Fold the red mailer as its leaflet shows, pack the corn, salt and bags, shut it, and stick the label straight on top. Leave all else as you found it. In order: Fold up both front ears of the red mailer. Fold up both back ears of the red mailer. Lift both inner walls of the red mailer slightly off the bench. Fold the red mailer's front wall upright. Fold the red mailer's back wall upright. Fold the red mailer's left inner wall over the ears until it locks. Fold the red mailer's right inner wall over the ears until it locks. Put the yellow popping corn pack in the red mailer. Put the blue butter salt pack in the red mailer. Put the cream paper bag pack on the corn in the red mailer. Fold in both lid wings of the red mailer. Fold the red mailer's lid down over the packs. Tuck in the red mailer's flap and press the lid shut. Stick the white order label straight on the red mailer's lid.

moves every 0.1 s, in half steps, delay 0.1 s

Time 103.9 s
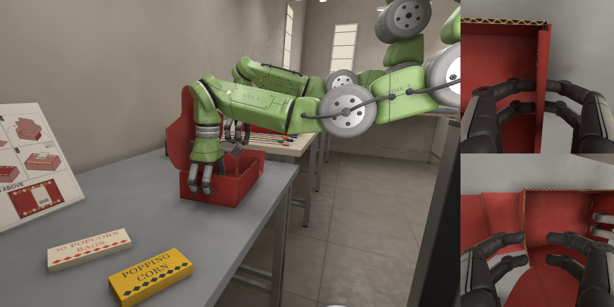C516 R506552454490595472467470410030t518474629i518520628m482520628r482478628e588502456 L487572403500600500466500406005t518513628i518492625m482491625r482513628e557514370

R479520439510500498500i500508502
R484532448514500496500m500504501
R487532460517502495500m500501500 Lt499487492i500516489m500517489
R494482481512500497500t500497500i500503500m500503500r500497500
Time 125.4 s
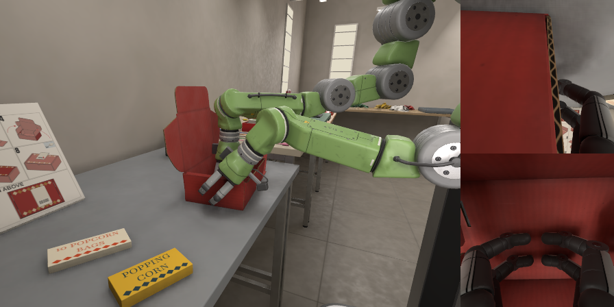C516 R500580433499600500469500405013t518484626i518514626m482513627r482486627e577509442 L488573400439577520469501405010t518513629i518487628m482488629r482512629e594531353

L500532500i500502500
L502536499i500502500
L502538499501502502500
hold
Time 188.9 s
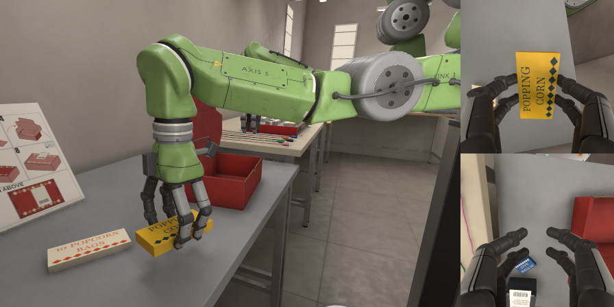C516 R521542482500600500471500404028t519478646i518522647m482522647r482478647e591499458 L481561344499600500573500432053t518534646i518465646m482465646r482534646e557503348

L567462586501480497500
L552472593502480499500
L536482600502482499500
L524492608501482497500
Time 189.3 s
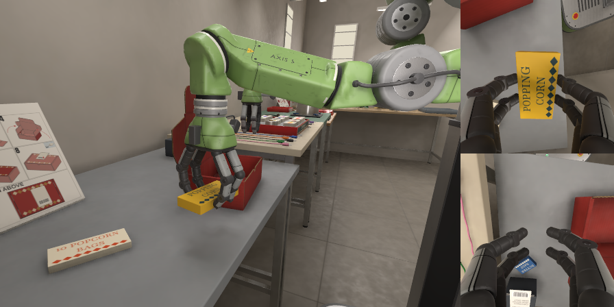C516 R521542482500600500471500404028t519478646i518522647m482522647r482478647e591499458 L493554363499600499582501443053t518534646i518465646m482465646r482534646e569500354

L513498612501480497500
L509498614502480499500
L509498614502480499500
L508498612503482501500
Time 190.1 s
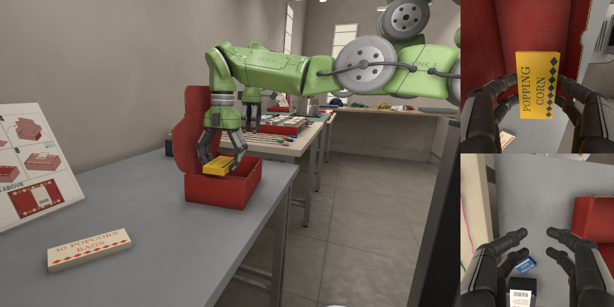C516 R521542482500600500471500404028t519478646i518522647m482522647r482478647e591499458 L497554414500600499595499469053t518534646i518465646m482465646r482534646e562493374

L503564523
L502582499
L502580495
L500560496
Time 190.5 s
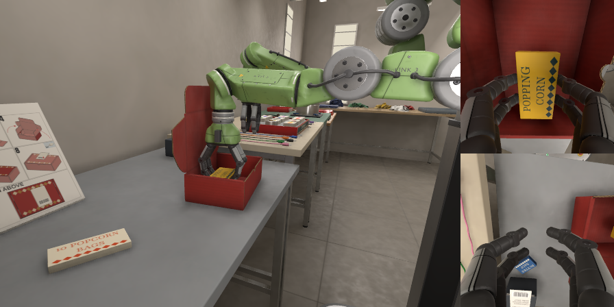C516 R521542482500600500471500404028t519478646i518522647m482522647r482478647e591499458 L497567417501600499596499471053t518534646i518465646m482465646r482534646e561498375

L500538496t500493498i500510498m500511498r500489498
L501516497t500498500i500503500m500504500r500496500
L502504499501500502500t500501500i500499500m500499500r500501500
Lt500501500i500499500m500499500r500501500
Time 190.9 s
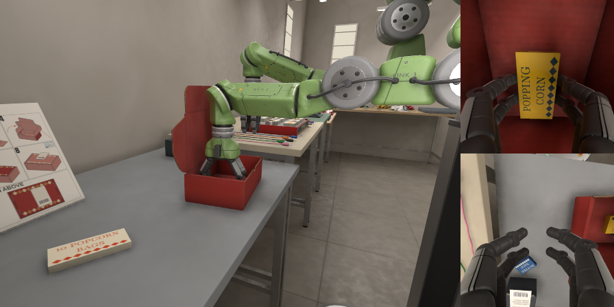C516 R521542482500600500471500404028t519478646i518522647m482522647r482478647e591499458 L497575417501600500596499471054t518535646i518465647m482465647r482535647e561502375

Lt500502500i500498500m500498500r500502500
Lt500502500i500498500m500498500r500502500
Lt500506500i500495500m500495500r500505500
Lt500506500i500495500m500495500r500506500
hold
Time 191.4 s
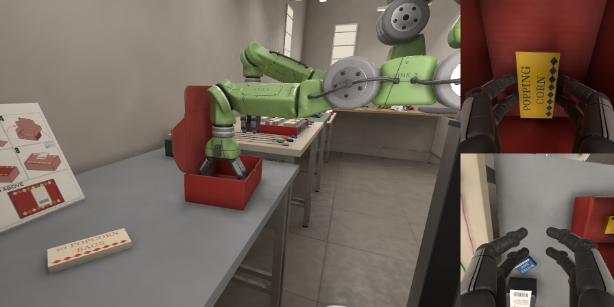C516 R521542482500600500471500404028t519478646i518522647m482522647r482478647e591499458 L497575417500600500596500471061t518538647i518462647m482462647r482538647e561502375

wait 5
L501500497
hold
hold
hold
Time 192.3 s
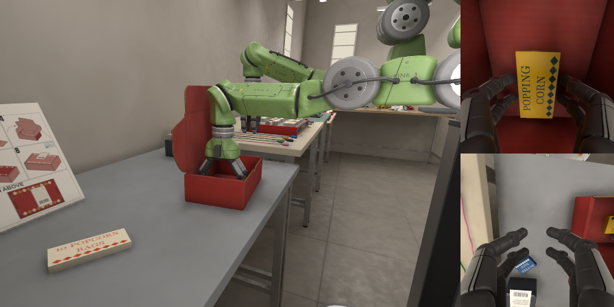C516 R521542482500600500471500404028t519478646i518522647m482522647r482478647e591499458 L497575417500600500596500471068t518542647i518458647m482458647r482542647e561502375

R480504533501526502500t500494500i500505500m500506500r500494500 L503480497e500498500
R456512563503552503500t500489500i500511500m500511500r500489500e475498518 L503460497e502498499
R434528564504564505500t500484500i500516500m500516500r500484500 L500442500e500490500
R423540549504566505500t500483500i500518500m500518500r500482500 L501430502
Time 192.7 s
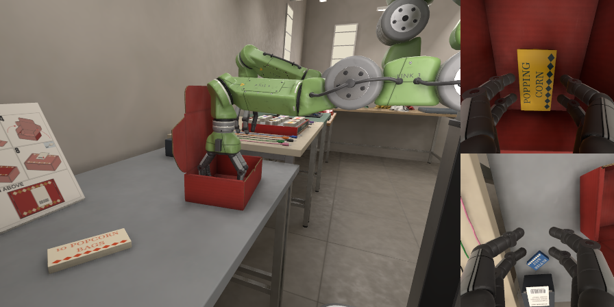C516 R515544491499600501448500414042t519470647i518529647m482529647r482471647e587499461 L497569417500600500596500471068t518542647i518458647m482458647r482542647e561502375

R418546541504564505500t500482500i500519500m500519500r500481500 L502420499
R416546537504564505500t500482500i500519500m500519500r500481500 L501418493499504498500t500497500i500503500m500503500r500497500
R416546537507564506500t500484500i500517500m500517500r500483500 L494440468499528498500t500491500i500508500m500508500r500492500
R423542534507560506500i500511499 L488468439500556500500t500488500i500512500m500512500r500488500
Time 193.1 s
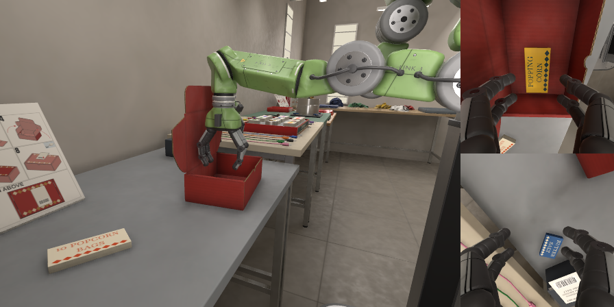C516 R497554500499600503415501448087t519448647i518551647m482551647r482449647e571496468 L496553416500600500595500467066t518541647i518459647m482459647r482541647e562495374

R452526519504538505500 L486482425500568500500t500488500i500512500m500512500r500488500
R483506505 L486482423499570498500t500488500i500512500m500512500r500488500
Ri500501500 L486480425497570499500t500498500i500502500m500502500r500498500
R504496498502500504500 L486480425498572501500t500495499i500508498m500508498r500492498
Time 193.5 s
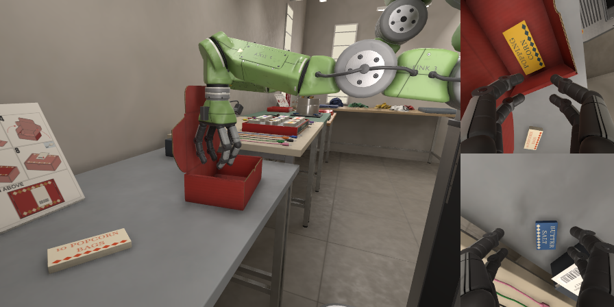C516 R488559504499600506405501468102t519441647i518559646m482559647r482441647e561492471 L493549401500600500568500426037t518526647i518473647m482473647r482527647e563496369

L486484425500570500500t500496500i500504500m500504500r500496500
L485484426500570500500t500497499i500504499m500504499r500496499
L485484426497570499500t500494498i500508498m500508498r500492498
L485482426497570499500t500501500i500499500m500499500r500501500
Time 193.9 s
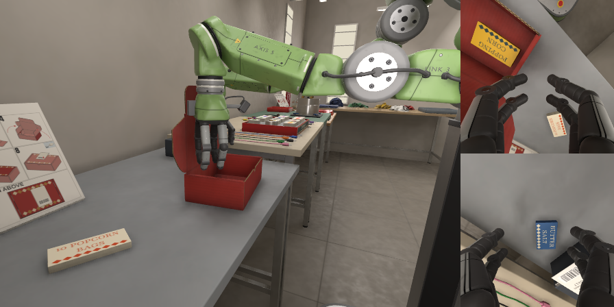C516 R488559504497600506405500468102t519441647i518560647m482559647r482441647e562493471 L490545385500600501521501402029t518523646i518477646m482477646r482523646e562498363

R502498499 L485482426500570500500t500497500i500504500m500504500r500496500
L487482431500566500500t500502502i500498502m500498502r500502502
L494488457498542501500t500499500i500503500m500503500r500497500
L500494485498516501500t500501501i500498501m500498501r500502501
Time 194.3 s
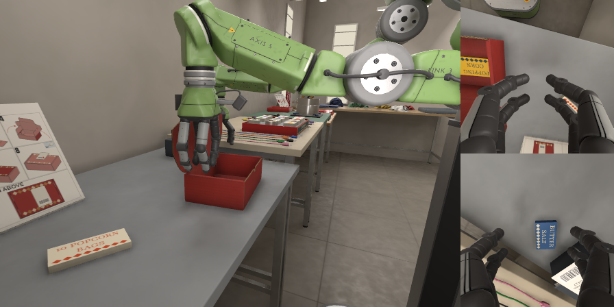C516 R488559504497600506405500468102t519441647i518560647m482559647r482441647e562493471 L486542370500600500474500404026t518521646i518479646m482480646r482521646e560499358

hold
hold
Lr500501500
hold
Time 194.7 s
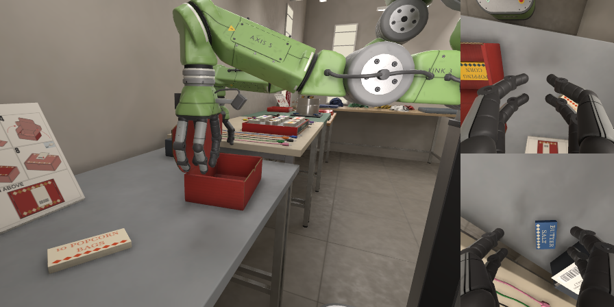C516 R488559504497600506405500468102t519441647i518560647m482559647r482441647e562493471 L486542370500600500471500404027t518522647i518478647m482478647r482522647e560499358

hold
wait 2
R503530501500502500500e493498503
R502560504
R500566509
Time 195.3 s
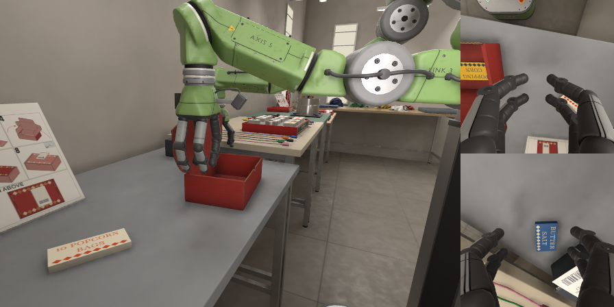C516 R488564504498600506405500469102t519441647i518560647m482559647r482441647e561493471 L486541370500600500471500404027t518522647i518478647m482478647r482522647e560499358

R496552515
R498538514
R500524509
R502510504
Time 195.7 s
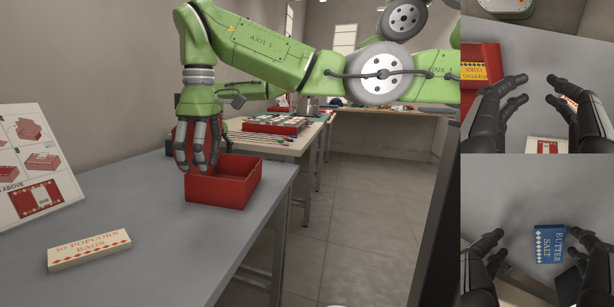C516 R487574507498600506405500469102t519441647i518560647m482559647r482441647e559495474 L486542370500600500471500404027t518522647i518478647m482478647r482522647e560499358

hold
hold
Rt500503500i500497500m500499500r500501500
Rt500509500i500492500m500493500r500507500
Rt500512500i500488500m500490500r500511500
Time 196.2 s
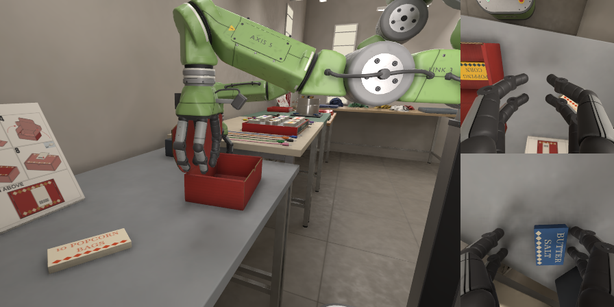C516 R487575507498600506405500469102t519441647i518559647m482559647r482441647e558495474 L486542370500600500471500404027t518522647i518478647m482478647r482522647e560499358

Ri500488500m500489500r500511500
Rt500505500i500488500m500489500r500511500
Rt500503500i500488500m500489500r500511500
Rt500504500i500488500m500489500r500511500
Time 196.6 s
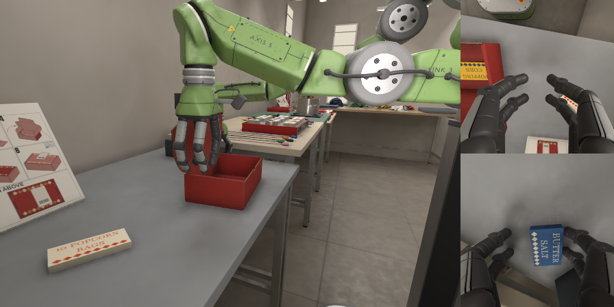C516 R487575507498600506405500469077t519453647i518546647m482548647r482453647e558495474 L486542370500600500471500404027t518522647i518478647m482478647r482522647e560499358

Rt500506500i500488500m500489500r500511500
Rt500508500i500488500m500488500r500512500
Rt500510500i500495500m500489500r500510500
Rt500512500i500495500m500494500r500506500
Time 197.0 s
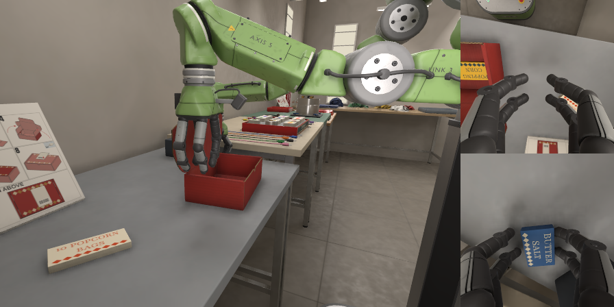C516 R487575507498600506405500469056t519459647i518532647m482535647r482466647e558495474 L486542370500600500471500404027t518522647i518478647m482478647r482522647e560499358

Rt500501500i500498500m500497499r500503499
Rt500501499i500492498m500492498r500508498
Rt500504498i500486496m500485496r500514496
Rt500509498i500485496m500483496r500517496
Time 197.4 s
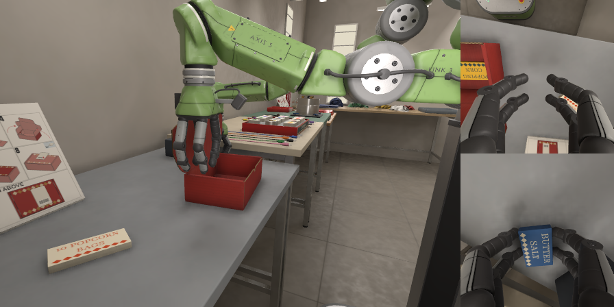C516 R487575507498600506405500469047t519465647i518528646m482531647r482469647e558495474 L486542370500600500471500404027t518522647i518478647m482478647r482522647e560499358

hold
Rr500517495
Ri500488497
hold
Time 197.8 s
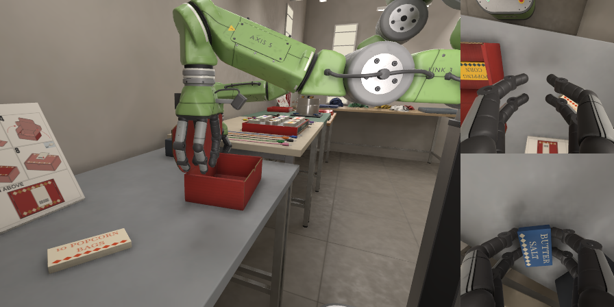C516 R487575507498600506405500469044t519466646i518527646m482530647r482470647e558495474 L486542370500600500471500404027t518522647i518478647m482478647r482522647e560499358

Rr500517496
hold
R502494499
R502470499
R507444497e511496495
R536444482500506500500e540520482
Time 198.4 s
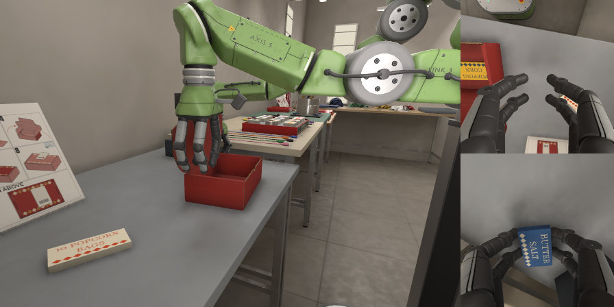C516 R487573507498600506405500469044t519466646i518527646m482530647r482469647e558495474 L486542370500600500471500404027t518522647i518478647m482478647r482522647e560499358

R570456465500514500500
R592466455500518500500
R599470452499518498500
R601470451499518498500
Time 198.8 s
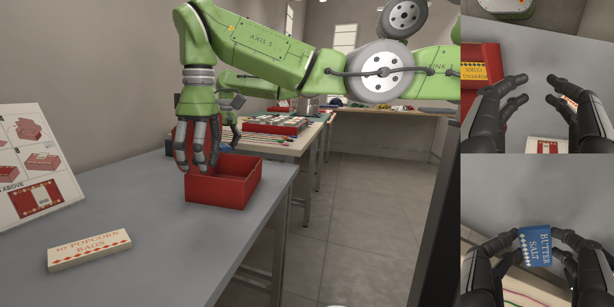C516 R498563501497600507403499477044t519466646i518527646m482530647r482469647e572501468 L486542370500600500471500404027t518522647i518478647m482478647r482522647e560498358

R599472452498520496500 L500500500
R599472452498520496500
R594474451498518496500e580508464
R568478441499518498500e559516470
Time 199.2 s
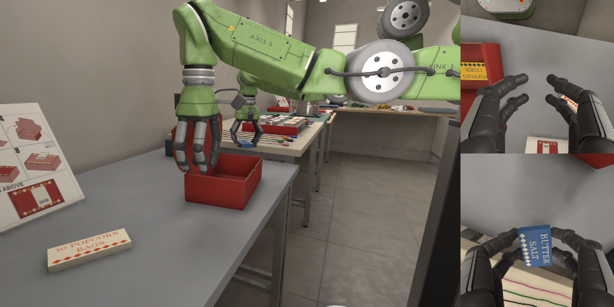C516 R519557491498600507400499490044t519466646i518527646m482530647r482469647e592503459 L486542370500600500471500404027t518522647i518478647m482478647r482522647e560498358

R532484429499520498500
R488492418498520496500
R457498408498520496500
R442500405497520499500
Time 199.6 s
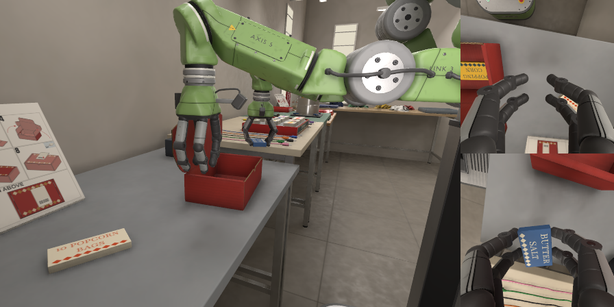C516 R527553477499600507400499504044t519466646i518527646m482530647r482469647e600504453 L486541370500600500471500404027t518522647i518478647m482478647r482522647e560498358

R442500403498518501500
R442498403498518501500
R444496404498518501500
R444496404499518503500
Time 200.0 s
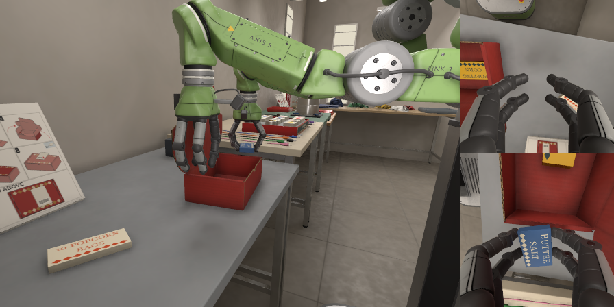C516 R514553456502600507402500518044t519466646i518527646m482530647r482470647e590500449 L486542370500600500471500404027t518522647i518478647m482478647r482522647e560498358

R448504412499518503500
R467534445
R489566481498504501500
R502584499
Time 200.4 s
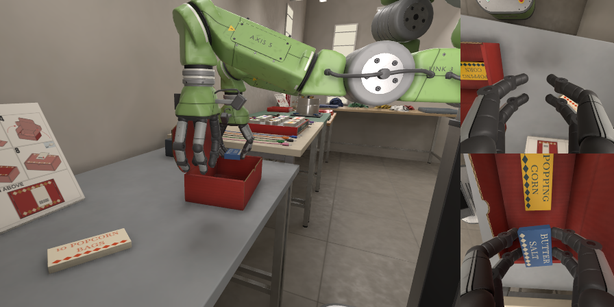C516 R504556439502600507404500529044t519466646i518527646m482530647r482470647e579497443 L486542369500600500471500404027t518522647i518478647m482478647r482522647e560498358

R503580503
R503560503
R503538503t500506499i500491498m500489497r500513497
R503516501t500502499i500497499m500496499r500504499
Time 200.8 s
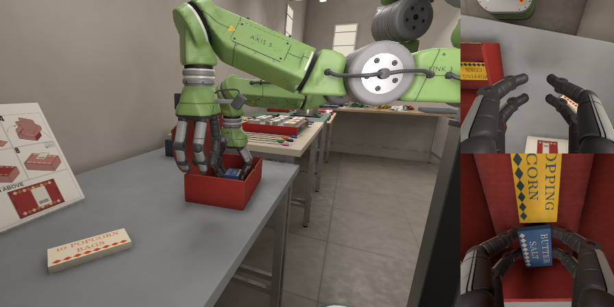C516 R504572439502600506405500530044t519466646i518527646m482530647r482470647e579504443 L486542370500600500471500404027t518522647i518478647m482478647r482522647e560498358

Rt500499500i500501500m500501500r500499500
Rt500499500i500501500m500501500r500499500
Rt500498500i500501500m500502500r500499500
Rt500498500i500502500m500502500r500498500
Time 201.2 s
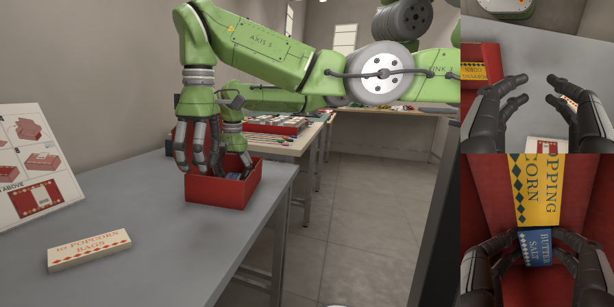C516 R504574439502600506404500530048t519464646i518529646m482532647r482468647e579505443 L486542370500600500471500404027t518522647i518478647m482478647r482522647e560498358

Rt500495500i500507500m500506500r500494500
Rt500496500i500509500m500506500r500494500
Rt500499500r500496500
hold
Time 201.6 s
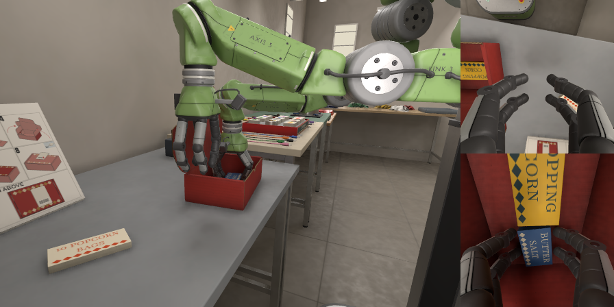C516 R504574439502600506404500530057t519460646i518534646m482536647r482463647e579505443 L486542370500600500471500404027t518522647i518478647m482478647r482522647e560498358

hold
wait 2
R501500502
hold
hold
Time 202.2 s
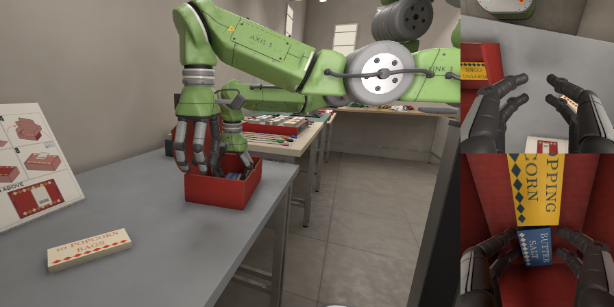C516 R503574439502600506404500530061t519461646i518538646m482538647r482462647e579505443 L486542370500600500471500404027t518522647i518478647m482478647r482522647e560498358

hold
R501480502 L462510484499480507500t500505500i500495500m500495500r500505500
R501458502 L424524466499460512500t500511500i500489500m500489500r500510500
R501442502 L407530458498452514500t500516500i500484500m500484500r500515500
R501432502 L404530457497450517500t500517500i500482500m500482500r500518500
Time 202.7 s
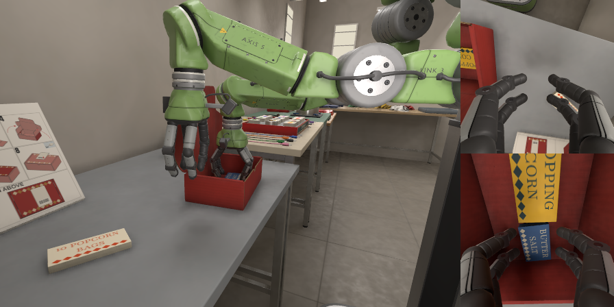C516 R503570439501600506404500530061t519461646i518538646m482538647r482462647e579503443 L478544366497600499484499401036t518526647i518474647m482474647r482526647e555500357

R503420501 L406528456497450519500t500516500i500483500m500483500r500517500
R506418504500496500500t500503501i500497501m500497500r500503500 L409526457497452519500r500512500
R515442528499470498500t500508501i500492501m500492500r500508500 L409526457497452517500
R524470555498444496500t500512500i500488500m500488500r500512500 L407528458497450517500
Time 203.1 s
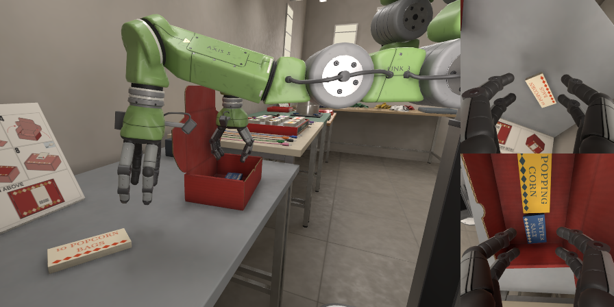C516 R503554439501600506404499528060t519461646i518538646m482538647r482462647e580496443 L457551357488599494520497402076t518546647i518455647m482455647r482545647e542499355

R530482568498432496500t500512500i500488500m500488500r500512500 L405528459497450519500
R529482570497430499500t500502499i500497499m500498499r500503499 L413526462497454519500
R530484568497430499500t500506499i500492498m500492498r500508498 L446514476497472512500
R530484568498430496500t500504500i500496500m500496500r500504500 L483502490499490507500
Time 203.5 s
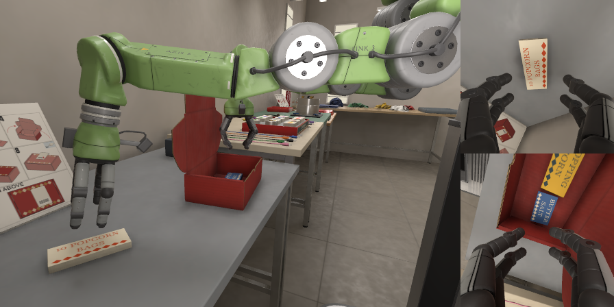C516 R508549452499600505401500483036t519474647i518526647m482527647r482474647e586498448 L437558348481597487553499416079t518548647i518452647m482453647r482547647e527492354

R532482567498430496500t500503500i500496500m500496500r500504500
R532482567497430499500t500506498i500492498m500492498r500508498 L504496500
R530484568497430499500t500501500i500500501m500500501r500500501
R528484568498430496500t500504499i500496499m500496499r500504499
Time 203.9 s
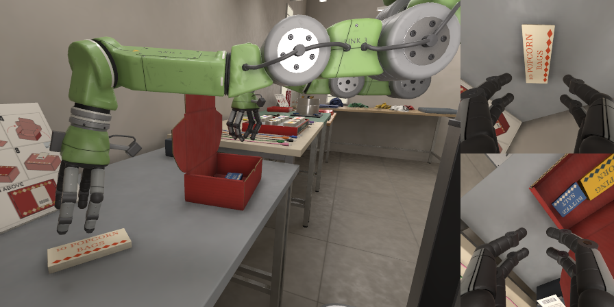C516 R514545466499600502423500436027t519478646i518521646m482522646r482479646e590500453 L435558347479597485557500418079t518548647i518452647m482453647r482548647e525491354

R528486568498430496500t500498501i500503501m500503501r500497501
R526484563497434499500i500502501
R517490538499458498500t500498501i500503501m500502501r500497501
R508494514
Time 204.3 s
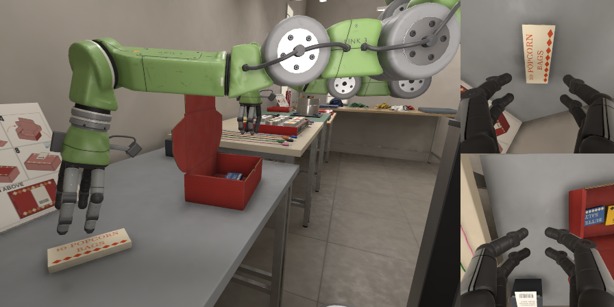C516 R520542481499600499464499407025t519479646i518520646m482521646r482480646e591500457 L435558347479597485557500418079t518548647i518452647m482453647r482548647e525492354

R504498500500498500500
hold
hold
hold
